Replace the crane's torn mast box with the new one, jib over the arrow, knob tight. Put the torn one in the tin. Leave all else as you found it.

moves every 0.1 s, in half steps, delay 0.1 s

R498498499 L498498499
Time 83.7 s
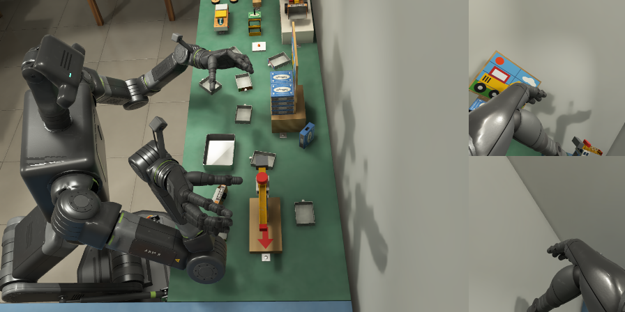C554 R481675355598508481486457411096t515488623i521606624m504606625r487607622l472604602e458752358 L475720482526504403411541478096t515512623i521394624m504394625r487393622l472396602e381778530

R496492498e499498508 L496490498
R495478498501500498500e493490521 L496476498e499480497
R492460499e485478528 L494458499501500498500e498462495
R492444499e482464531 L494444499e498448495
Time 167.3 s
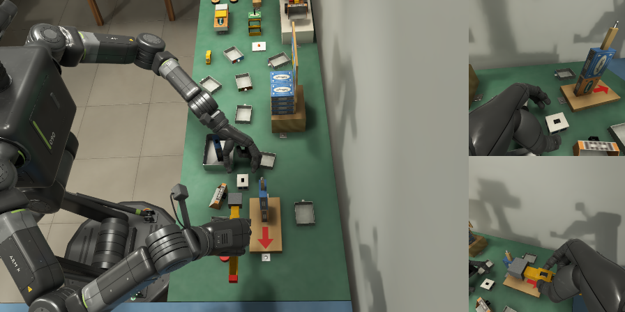C554 R478719364502581559600500497008t516530624i515561625m506545562r490543556l478542551e387719318 L479772436498576434400500503058t515490624i524417625m506417625r490460566l478461560e407732532

L500508496t500496500i500503500m500503500
L500520489t500494500i500505500m500505500
L498528484500498500500i500505500m500505500
L498528484t500496500i500505500m500505500
L498524484t500496500i500505500m500505500
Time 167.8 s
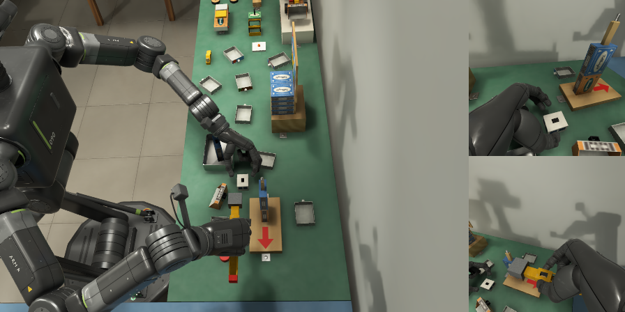C554 R478719365502581559600500497008t516530624i515561625m506545562r490543556l478542551e387719318 L479775434498576435400500503048t515485624i524421625m506421625r490460566l478461560e407734529

L499520487i500504500m500505500
L497512492t500497500i500504500m500505500
Lt500496500i500504500m500505500
Li500504500m500505500
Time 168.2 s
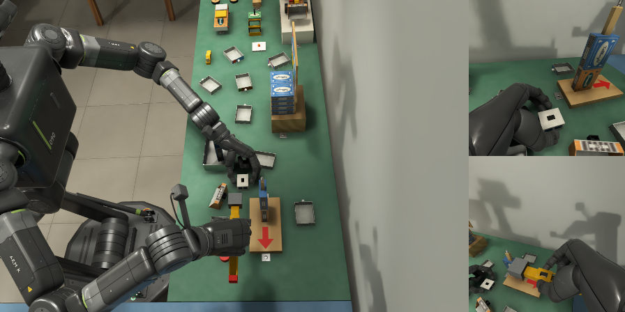C554 R478719364502581559600500497008t516530624i515561625m506545562r490543556l478542551e387719318 L479779432499576435400500502039t515481624i524427625m506427625r490460566l478461560e407737526

Lt500496500i500504500m500505500
Lt500496500i500504500m500505500
Lt500501500i500504500m500500499
Lt500498500i499500500m500502499
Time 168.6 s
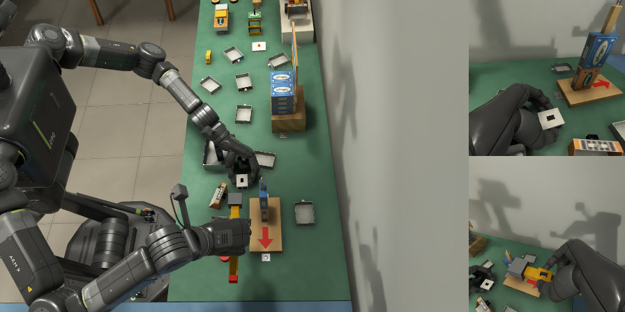C554 R478719364502581559600500497008t516530624i515561625m506545562r490543556l478542551e387719318 L479779431499576434400500502031t515478624i524431625m506432626r490460566l478461560e407737526

Lt500492499i500501500m500504499r500500499l501500499
Lt501487498i500503499m500506499r500500497l501500497
L499488502i500505499m500506498
L499470502t500487497i499506498m500508497r500500497l501500497e509482509
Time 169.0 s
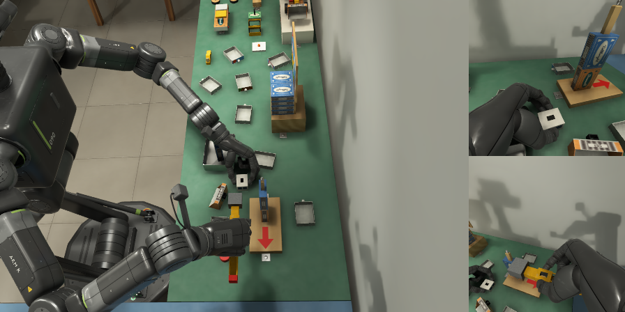C554 R478719364502581559600500497008t516530624i515561625m506545562r490543556l478542551e387719318 L479779431499576435400500502030t515477625i524432625m507433626r490460564l479461559e407737526

L500442500i499506499r500500497
L501416498l501500498
L502396495r500500497l500500498
L503384493500502500500
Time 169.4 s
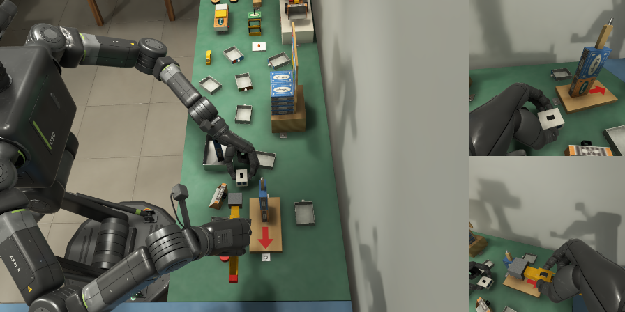C554 R478719365502581559600500497008t516530624i515561625m506545562r490543556l478542551e387719318 L479770431499576434400500502029t515477624i524432625m507433625r490460561l479461555e409733528

L505380489r500499497l500500498e532446501
L506380487e534442498
L506378487500502500500t501488498l500499498e534440493
L503380488e533444490
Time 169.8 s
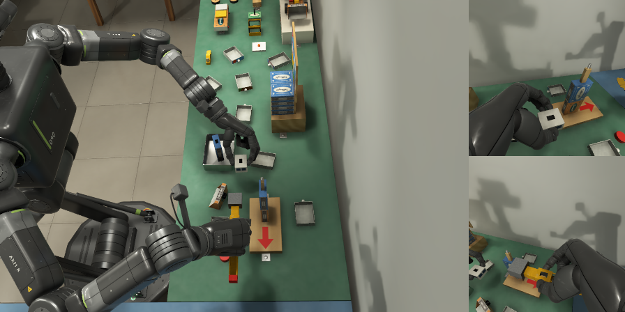C554 R478719364502581559600500497008t516530624i515561625m506545562r490543556l478542551e387719318 L481745429499576435400500503029t515477624i524433625m507433625r491459557l479461553e416721528

L511382481r499499499l500499499e536442479
L518390464500502500500
Rt499514496 L532412442
L544442421t501487497m499507498r500498499l500499499
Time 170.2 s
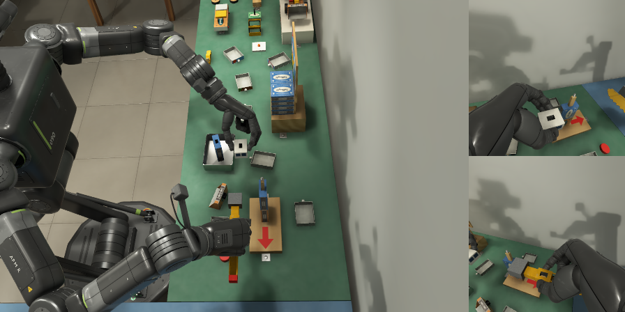C554 R478719365502581559600500497008t516530624i515561625m506545562r490543556l478542551e387719318 L484724424498576435400500504029t515477625i524433625m507433625r490458557l478459552e424710521

L551476409
L550498406498502499500
L541516428
L522530460
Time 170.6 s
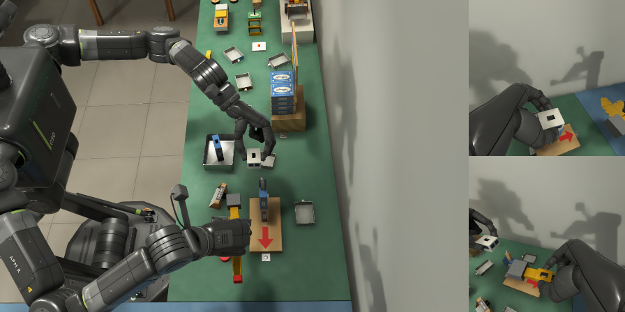C554 R478719364502581559600500497008t514530624i515561625m506545562r490543556l478542551e387719318 L492719408496576435400500505029t515477624i524433626m506433626r490457556l478458551e428707506

Rt502514496 L509530489
L499520502
hold
hold
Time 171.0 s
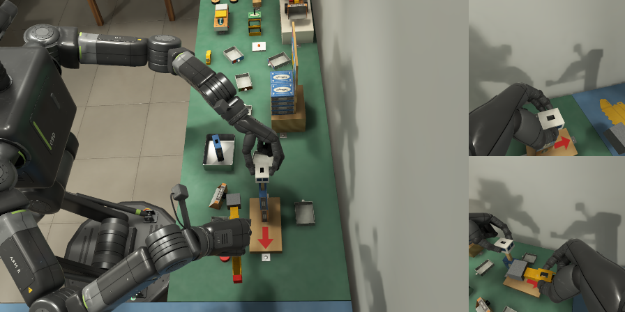C554 R478719365502581559600500497008t514530624i515561625m506545562r490543556l478542551e387719318 L495725403497575434400500505029t515477624i524433626m506433626r490457556l478458551e428709500

L499498502
hold
Rt503514496 L497502501500498500500e500494500
L497506501500496500500
